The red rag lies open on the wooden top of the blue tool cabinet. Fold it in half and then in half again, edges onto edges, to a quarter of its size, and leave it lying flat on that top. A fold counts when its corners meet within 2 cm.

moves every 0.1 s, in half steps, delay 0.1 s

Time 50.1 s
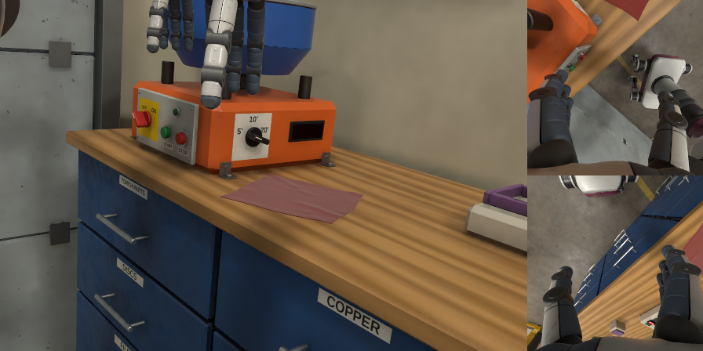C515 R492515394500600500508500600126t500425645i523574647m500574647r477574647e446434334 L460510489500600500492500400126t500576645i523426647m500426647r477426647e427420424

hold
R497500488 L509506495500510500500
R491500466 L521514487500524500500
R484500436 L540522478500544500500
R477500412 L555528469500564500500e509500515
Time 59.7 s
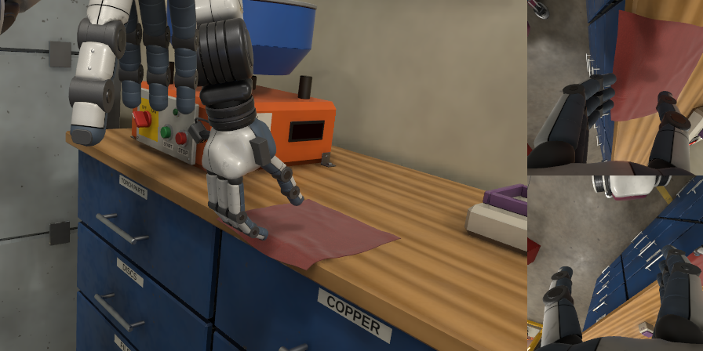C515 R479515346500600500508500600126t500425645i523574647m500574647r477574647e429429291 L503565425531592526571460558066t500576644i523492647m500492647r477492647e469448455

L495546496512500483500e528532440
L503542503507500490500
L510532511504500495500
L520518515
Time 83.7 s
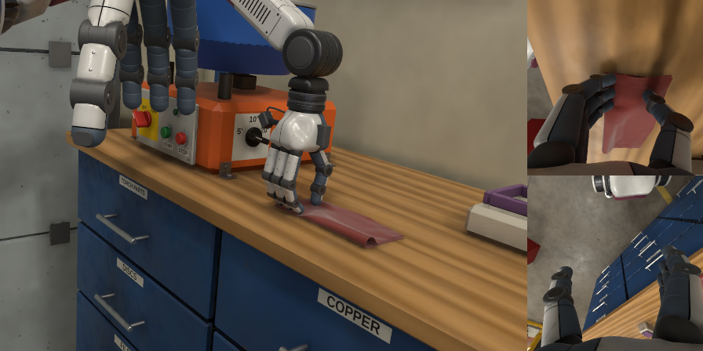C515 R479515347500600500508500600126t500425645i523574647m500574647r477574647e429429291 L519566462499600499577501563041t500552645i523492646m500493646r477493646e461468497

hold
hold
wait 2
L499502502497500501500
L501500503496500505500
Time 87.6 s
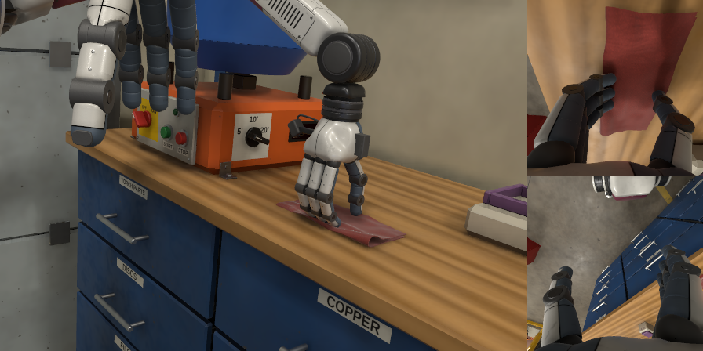C515 R479515346500600500508500600126t500425645i523574647m500574647r477574647e429430291 L532566450500600500570500572056t500566645i523492646m500493646r477493646e471469484

L509504489500434500500e509498480
L509504489500432500500
L508504491500430500500
L508504491500430500500
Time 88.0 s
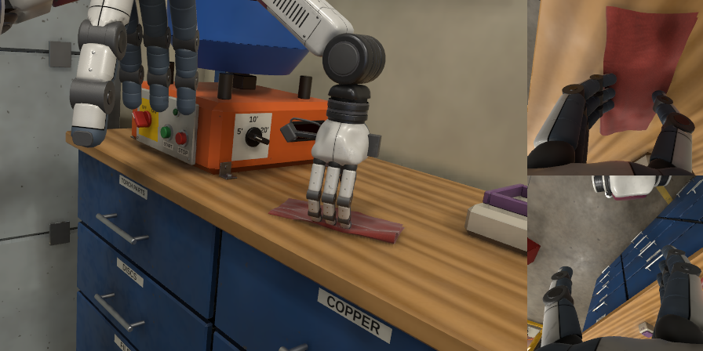C515 R479515347500600500508500600126t500425645i523574647m500574647r477574647e429429291 L534566447500600500528500596056t500567645i523493646m500493646r477493646e473467479

L508504492500430500500
L507504494500430500500
L503504493499430502500
L500504491499430502500e504492480
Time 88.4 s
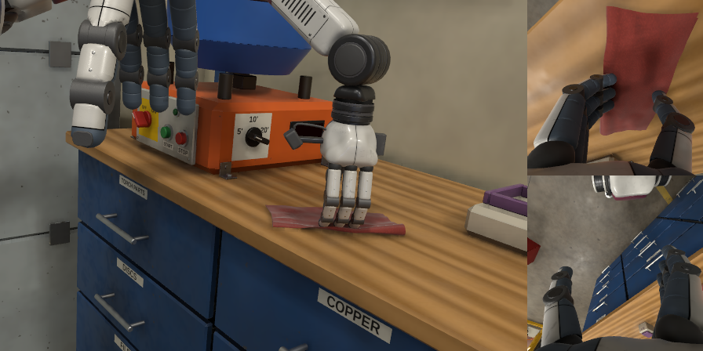C515 R479515347500600500508500600126t500425645i523574647m500574647r477574647e429429291 L535566446500600500478500598056t500567645i523493646m500493646r477493646e474465474

L492504488500432500500e500488485
L485504485500438500500e499484482
L477504479500452500500e495478481
L472504475500466500500e495478482
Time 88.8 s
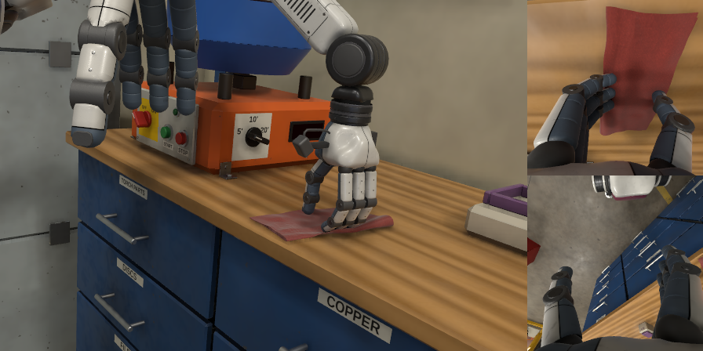C515 R479515347500600500508500600126t500425645i523574647m500574647r477574647e429430291 L533566442500600500440500580056t500567645i523493646m500493646r477493646e474461470

L472504479500480500500e494478484
L479504484499488502500
L486504492
hold
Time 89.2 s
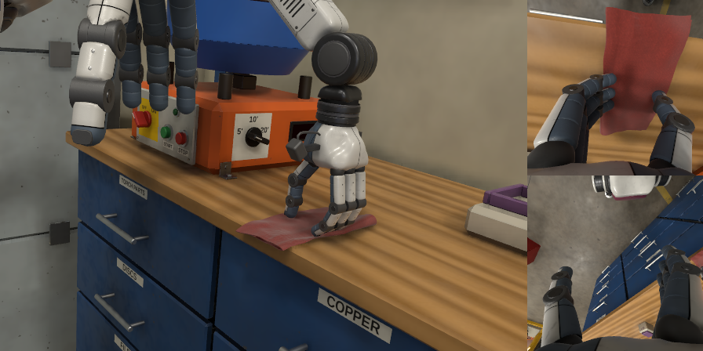C515 R479515347500600500508500600126t500425645i523574647m500574647r477574647e429429291 L528566439500600500432500573056t500567645i523493646m500493646r477493646e473458467

hold
hold
L498494499501502498500
L495484498504508495500
L484478491508526492500
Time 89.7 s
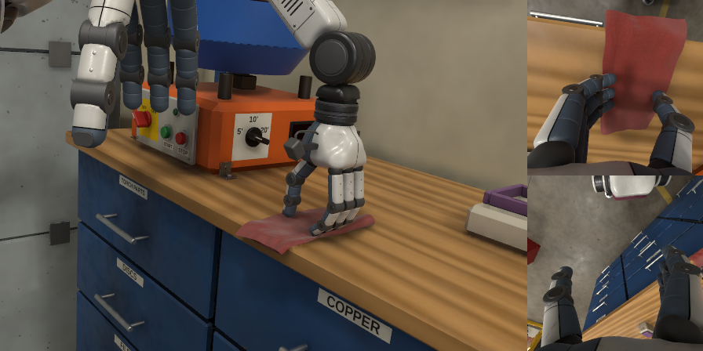C515 R479515347500600500508500600126t500425645i523574647m500574647r477574647e429429291 L528565439502600501433500575056t500567645i523492646m500492646r477492647e472456467

L471478485510544491500
L459486480512564492500
L453494477516578494500e481470489
L449498476519584495500
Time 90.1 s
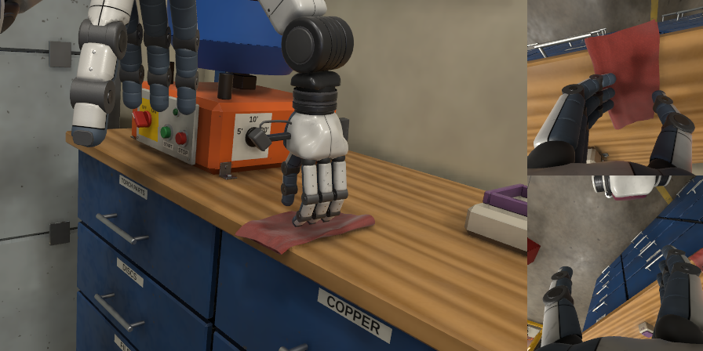C515 R479515347500600500508500600126t500425645i523574647m500574647r477574647e429429291 L522561436509599507464497593057t500567645i523492646m500492646r477492647e469450465

L448500475521586496500
L446498474524586500500
L446500474526584500500e487474459
L450506474529580499500e490478448
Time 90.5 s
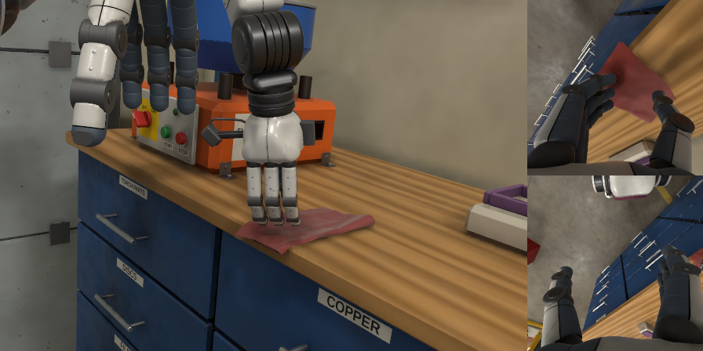C515 R479515347500600500508500600126t500425645i523574647m500574647r477574647e429429291 L511561430518597515525480595057t500567645i523492646m500492646r477492647e465444459

L456514476531574498500
L463528480535558494500
L475540482534540487500
L489546491525522487500e516532402
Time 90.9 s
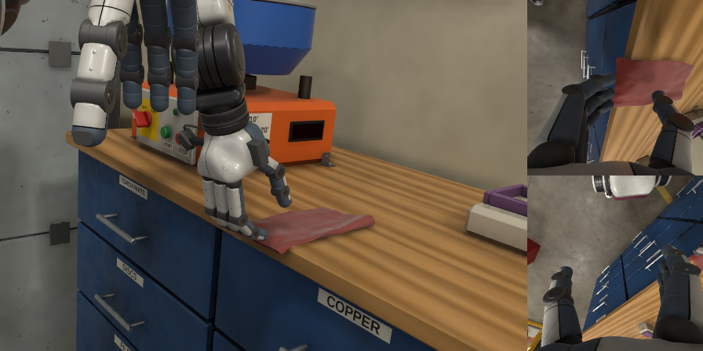C515 R479515347500600500508500600126t500425645i523574647m500574647r477574647e429429291 L502565426532591526564459565057t500567645i523492646m500492646r477492647e463440442

L502544501515510491500
L512532512507504494500
L521516518
L522504519501500498500
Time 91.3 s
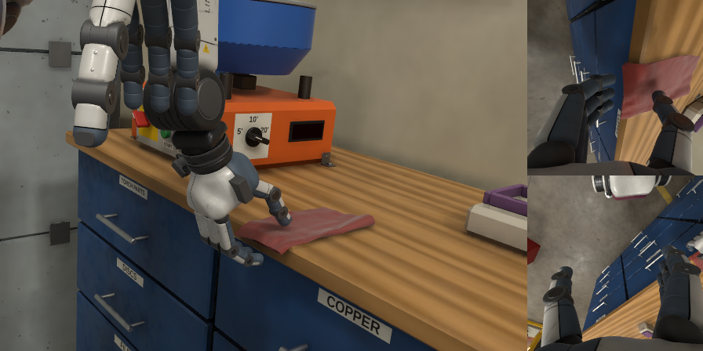C515 R479515347500600500508500600126t500425645i523574647m500574647r477574647e429430291 L503573427539586533566449555057t500566645i523492646m500492646r477492647e467446428

L519496517
L515486511
L507476503
L504472502
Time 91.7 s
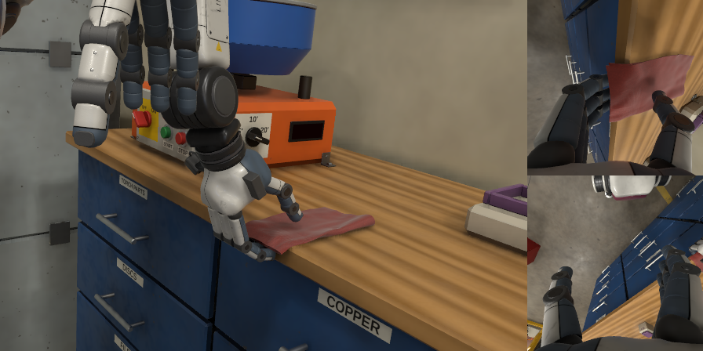C515 R479515347500600500508500600126t500425645i523574647m500574647r477574647e429430291 L507571430540586533566449555057t500566645i523492646m500492646r477492647e468446430

L503470503
L505478504
L505486504
hold
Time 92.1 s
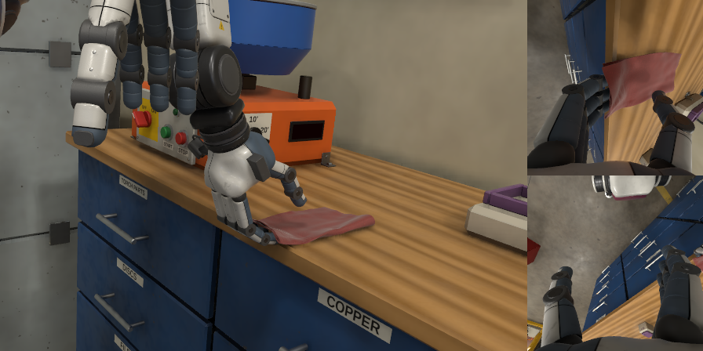C515 R479515347500600500508500600126t500425645i523574647m500574647r477574647e429429291 L508566430540586533566449555057t500566645i523492646m500492646r477492647e464442431

L502496501
L500498500
hold
Lt500489500i500502499m500502499r500502499
Lt500475503
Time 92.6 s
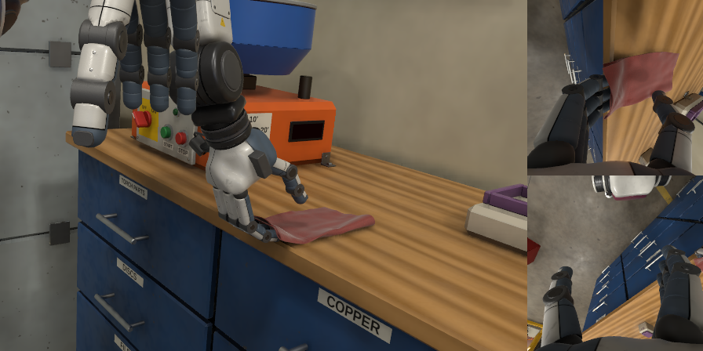C515 R479515347500600500508500600126t500425645i523574647m500574647r477574647e429430291 L508565431540586533566449555057t500566645i523492646m500492646r477492647e464441432

Lt500471503
Lt500469500
Lt500470497
Lt500473495
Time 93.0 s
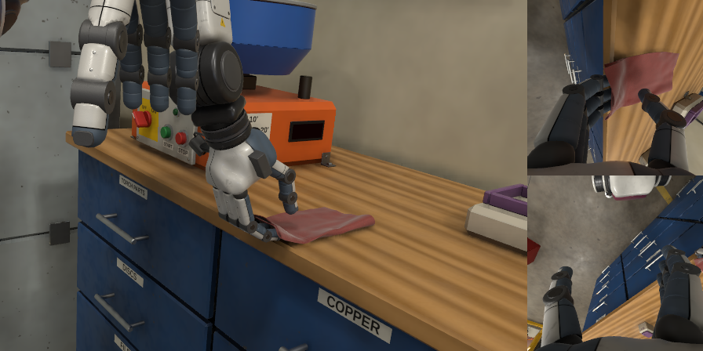C515 R479515347500600500508500600126t500425645i523574647m500574647r477574647e429429291 L508565431540586533566448555026t500537648i523493645m500494645r477494646e464441432

Lt500477495
Lt500480495
Lt500482496
Lt500486496
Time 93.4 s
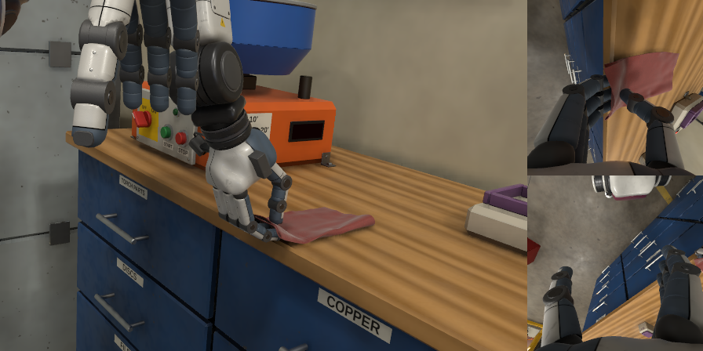C515 R479515347500600500508500600126t500425645i523574647m500574647r477574647e429430291 L508565431540586533566449555000t500512643i523493645m500493646r477494646e464441432

hold
hold
hold
hold
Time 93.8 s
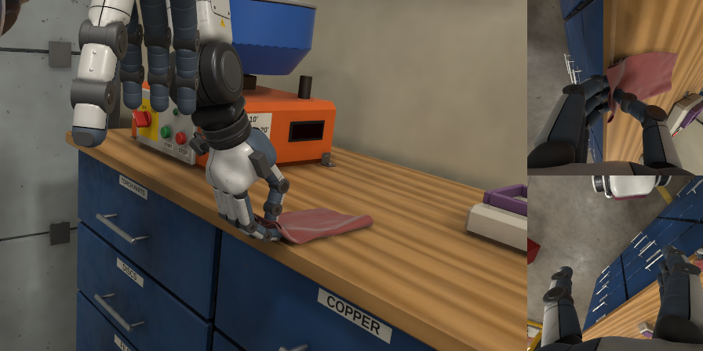C515 R479515347500600500508500600126t500425645i523574647m500574647r477574647e429430291 L508565431540586533566448555000t500505642i523493645m500488647r477494646e464441432

L502494501498500504500
L505488504494500508500
L508480508488500512500
L511474509484500517500
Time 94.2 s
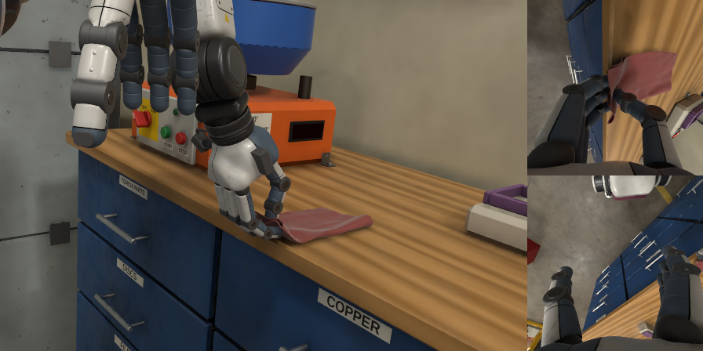C515 R479515346500600500508500600126t500425645i523574647m500574647r477574647e429430291 L508564431536588530568453556000t500505642i523493645m500488647r477494646e463439437

L516468514485500520500
L521466516484500521500
L526466520482500521500
L530468526482500521500
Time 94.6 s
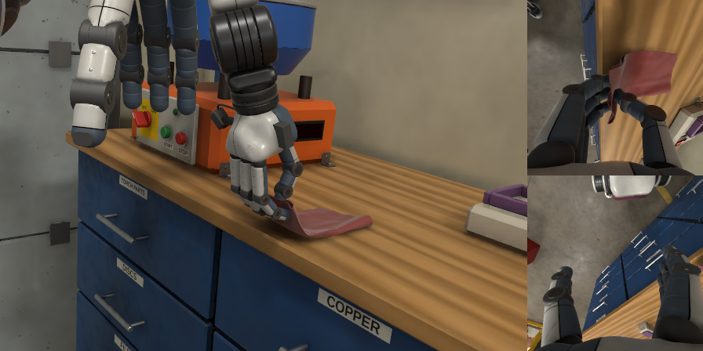C515 R479515346500600500508500600126t500425645i523574647m500574647r477574647e429430291 L511558433525595521573467560000t500505642i523493645m500488647r477494646e462439453

L531474529485500520500
L532478527486502518500
L528484521488502512500
L519490517492500509500
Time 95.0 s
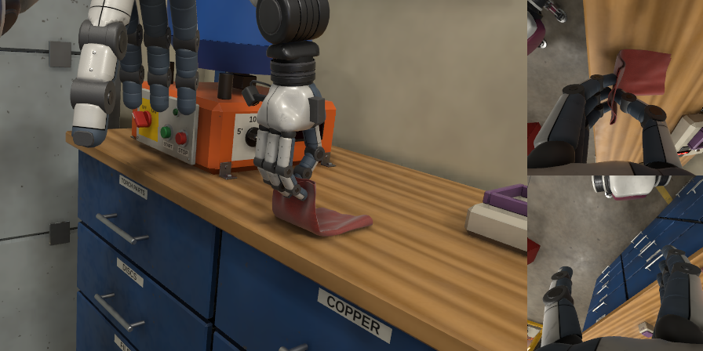C515 R479515347500600500508500600126t500425645i523574647m500574647r477574647e429430291 L517552438511599509576486563000t500505642i523493645m500488647r477494646e462445473

L509494508
hold
hold
L500500500
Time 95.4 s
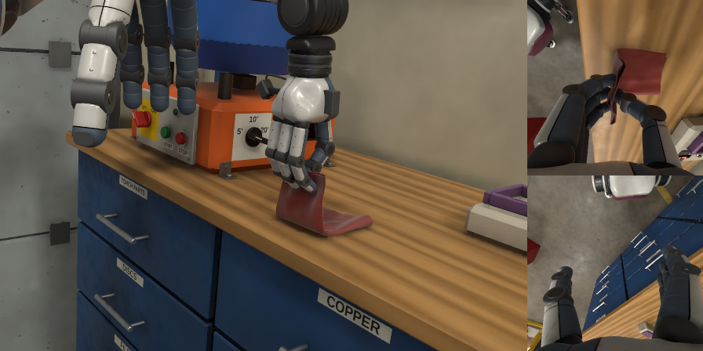C515 R479515347500600500508500600126t500425645i523574647m500574647r477574647e429429291 L520550441507600505577492564000t500505642i523493645m500488647r477494646e462448477

L503500503
L509502508500498500500
L519504517499496502500
L530508526497496503500
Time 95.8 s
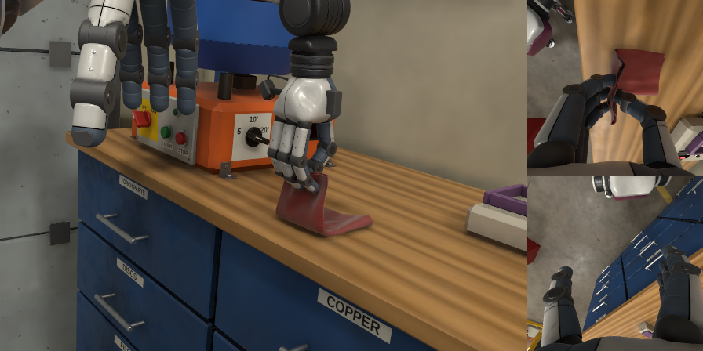C515 R479515346500600500508500600126t500425645i523574647m500574647r477574647e429429291 L521551442507600505576492564000t500505642i523493645m500488647r477494646e463449477

L538512534497496503500
L538518534497494503500
L535522530497494503500
L532528527499496502500
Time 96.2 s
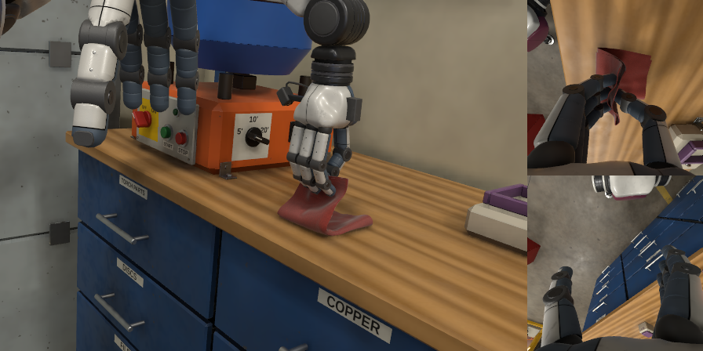C515 R479515347500600500508500600126t500425645i523574647m500574647r477574647e429429291 L529554449503600502574496568000t500505642i523493645m500488647r477494646e466456480

L527532523
L521532516500498500500
L514528513
L509522508
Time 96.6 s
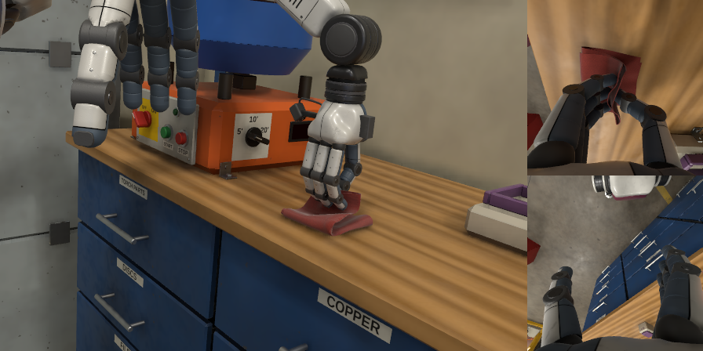C515 R479515347500600500508500600126t500425645i523574647m500574647r477574647e429429291 L534561453502600502573497569000t500505642i523493645m500488647r477494646e470462480

L507516505
L504508502
hold
hold
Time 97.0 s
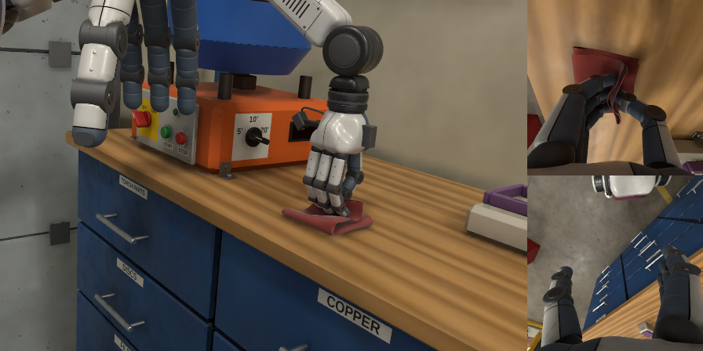C515 R479515347500600500508500600126t500425645i523574647m500574647r477574647e429429291 L535563454503600502573496569000t500505642i523493645m500488647r477494646e471463479

Lt500499500i500499501m500502499r500498501
Lt500517503m500504499
Lt500522506
Lt500524506
Lt500525504
Lt500525502
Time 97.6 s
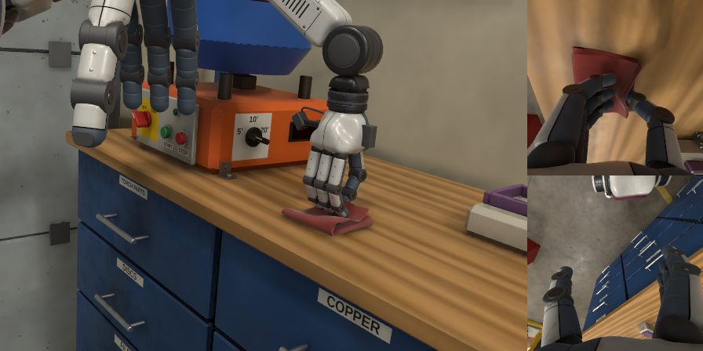C515 R479515347500600500508500600126t500425645i523574647m500574647r477574647e429430291 L535563454503600502573496569018t500527648i523492646m500492647r477492647e471463479

Lt500525500
Lt500525498
Lt500524496
Lt500519497
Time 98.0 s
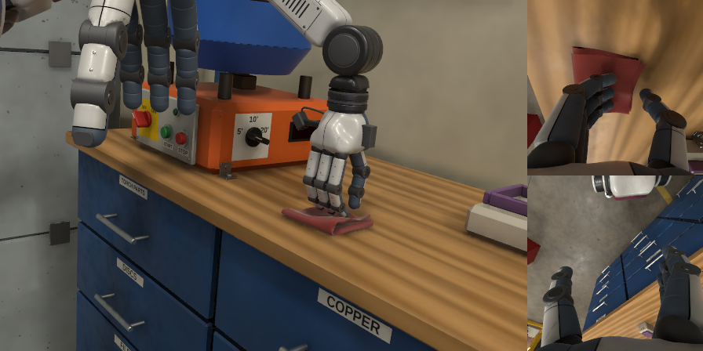C515 R479515347500600500508500600126t500425645i523574647m500574647r477574647e429430291 L535563454503600502573496569042t500551648i523492646m500492647r477492647e471463479

Lt500512498
hold
hold
L500490500
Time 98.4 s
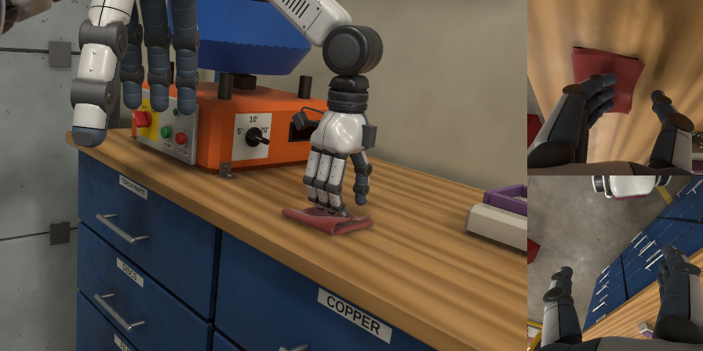C515 R479515347500600500508500600126t500425645i523574647m500574647r477574647e429430291 L535563454503600502573496569056t500565645i523492646m500492647r477492647e471463479

L500480496
L498474484499500502500
L498476471
L498484454497500503500
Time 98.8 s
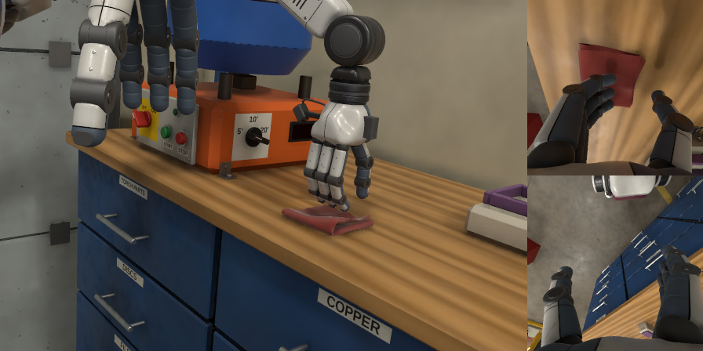C515 R479515347500600500508500600126t500425645i523574647m500574647r477574647e429429291 L535559451502600502573497569056t500566645i523492646m500492647r477492647e470462479

L498496445e512502477
L498510455498502504500e514512484
L499520471e515516487
L499528487497500501500e512512488
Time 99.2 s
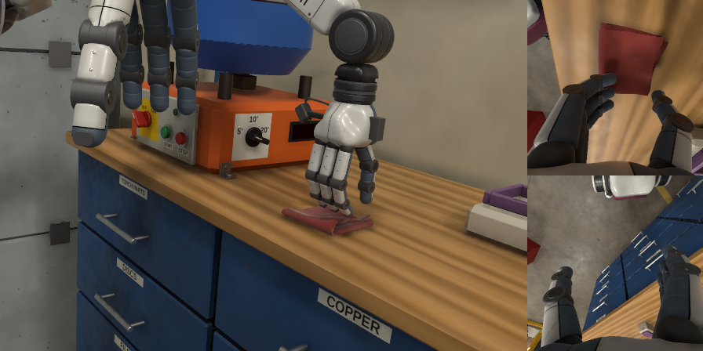C515 R479515347500600500508500600126t500425645i523574647m500574647r477574647e429429291 L534559441500600501573500568056t500566645i523492646m500492647r477492647e473463474

L500530496e507510494
L498526499e509516500
L500520500
hold
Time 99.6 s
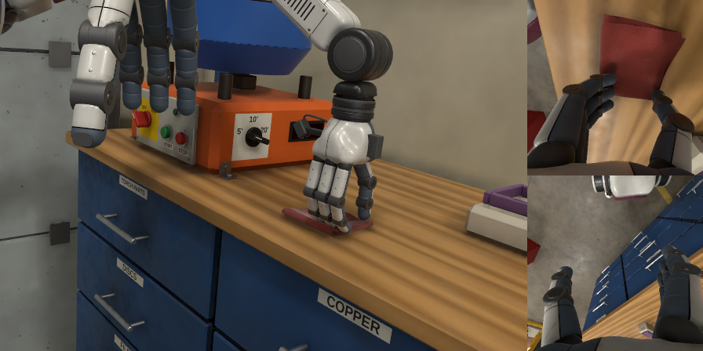C515 R479515347500600500508500600126t500425645i523574647m500574647r477574647e429430291 L534565441500600500573500568056t500566645i523492646m500492647r477492647e475465473

L500496500
L498480499
L500464500
L500450500
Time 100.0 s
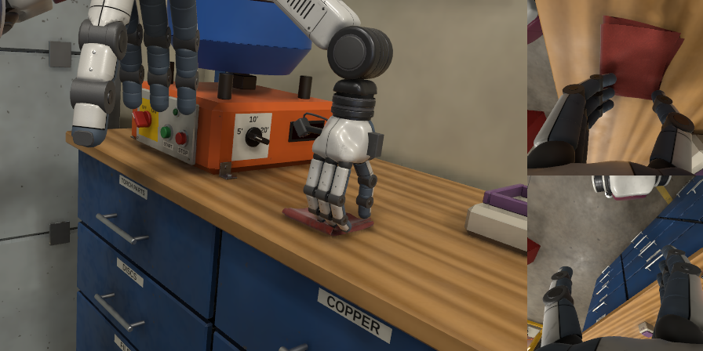C515 R479515347500600500508500600126t500425645i523574647m500574647r477574647e429430291 L534562441500600500573500568056t500566645i523492646m500492646r477492647e474464473

L500446500
L500454500
L500468500
L500484500
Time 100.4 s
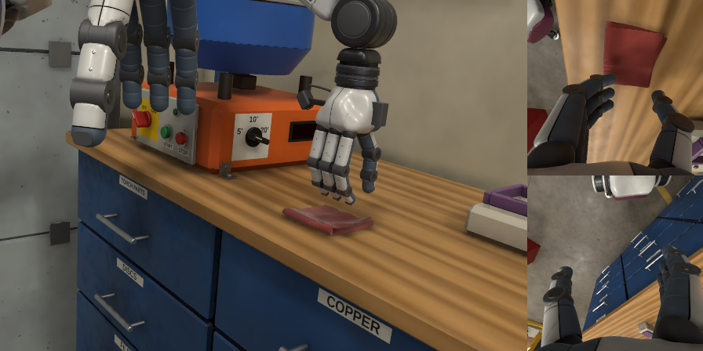C515 R479515347500600500508500600126t500425645i523574647m500574647r477574647e429430291 L534552441500600500573500568056t500566645i523492646m500492646r477492647e471459474

hold
hold
hold
L502486501t500477500i500472500m500473500r500473500
L500468500t500484500i500463501m500463501r500463501
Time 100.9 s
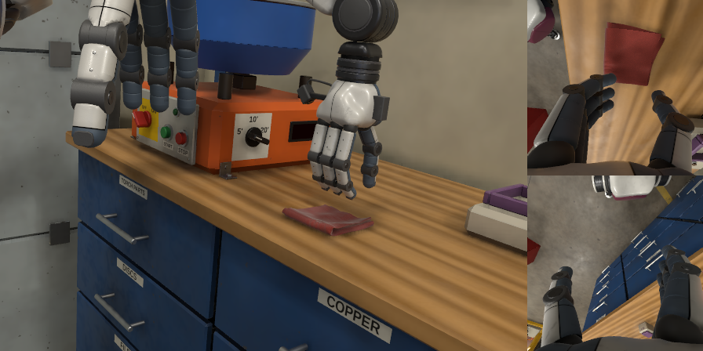C515 R479515347500600500508500600126t500425645i523574647m500574647r477574647e429430291 L534551441500600500573500568056t500566645i523492646m500492646r477492647e471458474

L498448499t500495500i500455500m500455500r500455500
L497436497t500513499i500462499m500462499r500464499
L492432492t500524499i500466498m500466498r500466498
L486438487t500518500i500478499m500478499
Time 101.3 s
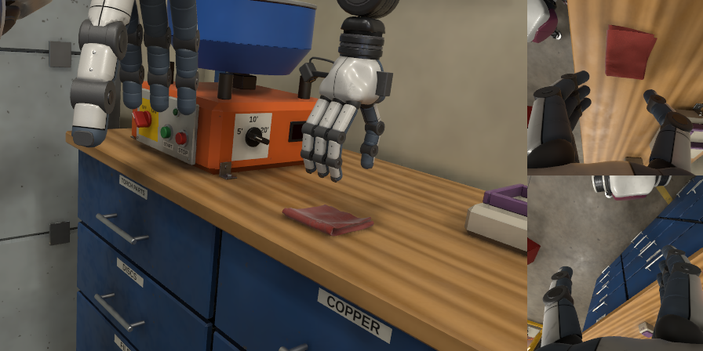C515 R479515347500600500508500600126t500425645i523574647m500574647r477574647e429430291 L534539440500600500573500569098t500559646i523444648m500444648r477445648e467452474

L480444485r500487499
L479448482t500506499i500495500m500496500r500495500
L483458484t500503499m500499500r500498500
L485472489
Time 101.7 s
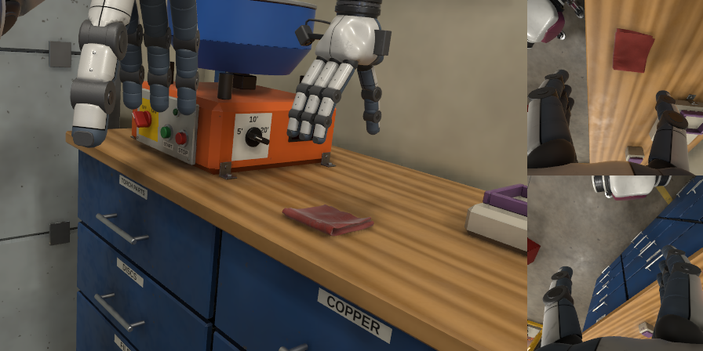C515 R479515347500600500508500600126t500425645i523574647m500574647r477574647e429430291 L530527437500600500573500568126t500575646i523426647m500426647r477426647e462447474

L492486494
hold
hold
hold
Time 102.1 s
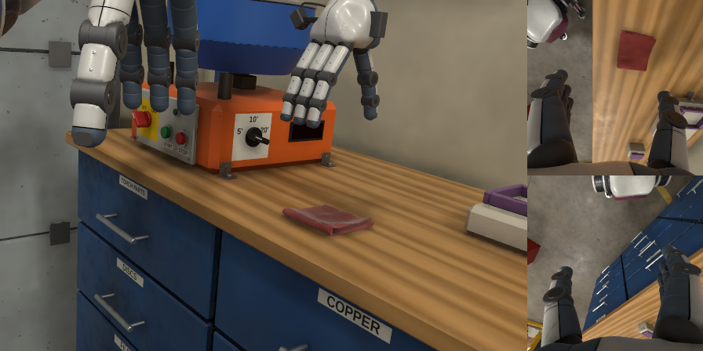C515 R479515347500600500508500600126t500425645i523574647m500574647r477574647e429430291 L528525436500600500573500568126t500576645i523425647m500426647r477426647e461446474

hold
hold
hold
hold
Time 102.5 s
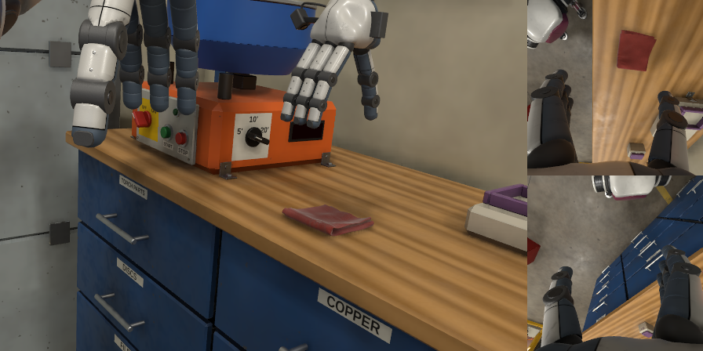C515 R479515347500600500508500600126t500425645i523574647m500574647r477574647e429430291 L528525436500600500573500568126t500576645i523425647m500426647r477426647e461446474

hold
hold
hold
hold
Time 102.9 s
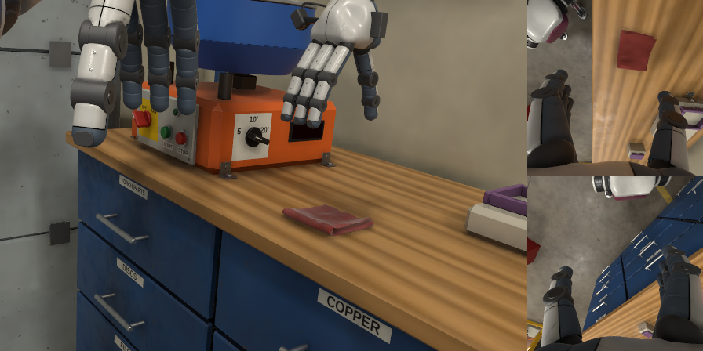C515 R479515347500600500508500600126t500425645i523574647m500574647r477574647e429430291 L528525436500600500573500568126t500576645i523425647m500426647r477426647e461446473

done
